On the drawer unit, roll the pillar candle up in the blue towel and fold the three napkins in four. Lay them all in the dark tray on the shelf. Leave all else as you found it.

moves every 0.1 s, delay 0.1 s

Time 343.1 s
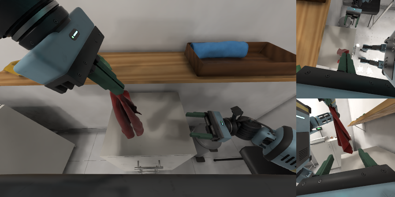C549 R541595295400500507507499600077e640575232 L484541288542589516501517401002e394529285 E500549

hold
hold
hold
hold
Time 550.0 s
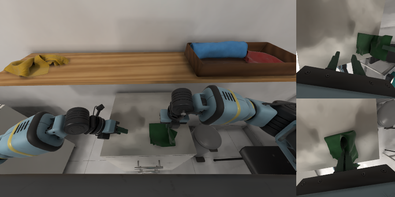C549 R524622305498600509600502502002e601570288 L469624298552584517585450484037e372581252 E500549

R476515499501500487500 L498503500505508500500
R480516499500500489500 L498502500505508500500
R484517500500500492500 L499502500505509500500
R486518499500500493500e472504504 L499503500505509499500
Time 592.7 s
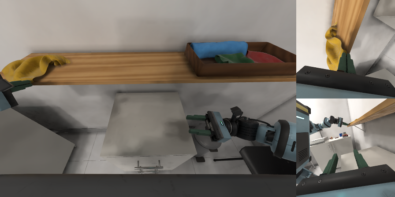C549 R541595295400500508508500600049e642558243 L385564320487548587507588453002e355546205 E500549

L502482497493502499500
L502482497493502499500
L503481496493501499500
L508479494493502500500
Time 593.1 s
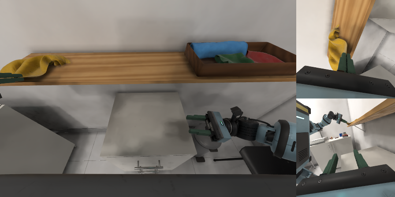C549 R541595295400500508508500600049e642558243 L385556319490557582507582443002e355545208 E500549

L512477493493503500500
L514476493493504500500
L514475492493504500500
L513476492493503500500
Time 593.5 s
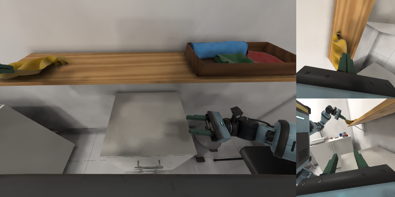C549 R541595295400499508508500600049e642558243 L391544315495566575504575434002e354542218 E500549

L514476492493503499500
L514476492493503499500
L515477492493504499500
L522483491493504497500e506485520
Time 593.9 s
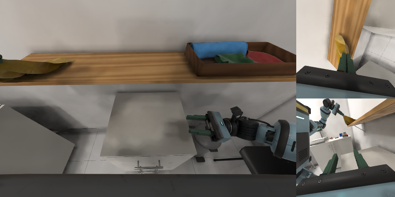C549 R541595295400499508508500600049e642558243 L398534312499574568501568426002e355537228 E500549

L530490490492504495500
L534492490492505494500
L535494490491505493500
L534494489491505493500
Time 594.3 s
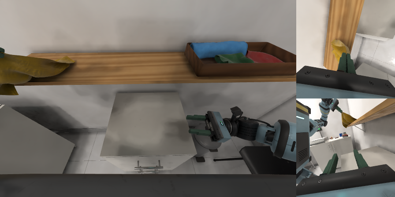C549 R541595295400499508508500600049e642558243 L410530308509580560501560420002e357533234 E500549

L534493489492505493500
L535492489492505493500
L535493489492504494500
L535499490493503495500e509487515
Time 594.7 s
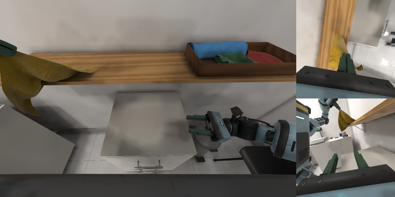C549 R541595295400500508508500600049e642558243 L427527303522585547501548412002e362526245 E500549

L534505491494503495500
L534507490494502495500
L534507490494502496500
L535507491494502496500
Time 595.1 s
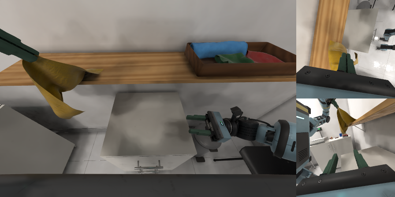C549 R541595295400500508508500600049e642558243 L442529299529587539501540408002e366522252 E500549

L535507491494502496500
L534507491494501496500
L534507491495501496500e513492516
L534507490495502496500e514491515
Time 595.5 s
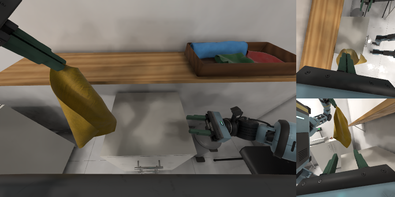C549 R541595295400500508508500600049e642558243 L457532295535588531502532405002e372519260 E500549

L533506490495502496500e514492515
L528507493495501497500
L523507495496501498500
L520507495497501499500
